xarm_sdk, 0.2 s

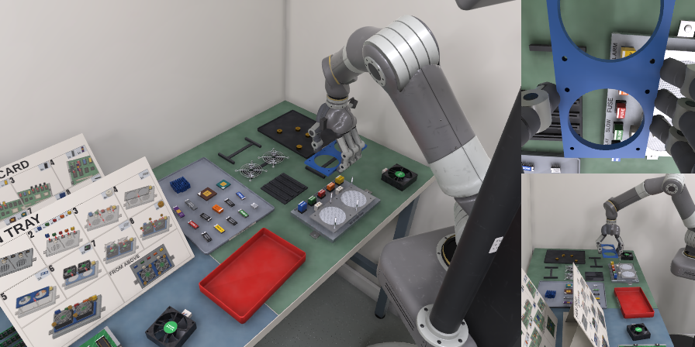R 551 109 122, -1 -1 -100, -87 -49 1, 85, tips 0 -56 176, 30 52 178, 0 53 178, -30 53 178. Base. Camera -386 576 885, 75 -19 -63, -27 -96 -3
arm.set_servo_cartesian([551.0, 109.0, 122.3, 179.5, -0.2, -60.8])
arm.set_gripper_position(474)
arm.move_thumb(0.0, -55.6, 176.0)
arm.move_index(30.3, 52.1, 178.0)
arm.move_middle(0.0, 52.6, 178.3)
arm.move_ring(-30.3, 52.9, 178.0)
base.move(0.0, 0.0, 0.0)

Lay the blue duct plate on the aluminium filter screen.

arm.set_servo_cartesian([499.1, 120.8, 126.4, 178.9, -0.1, -60.9])
arm.set_gripper_position(392)
arm.move_thumb(0.0, -41.6, 175.0)
arm.move_index(30.3, 44.5, 177.3)
arm.move_middle(0.0, 44.8, 178.1)
arm.move_ring(-30.3, 44.3, 177.8)
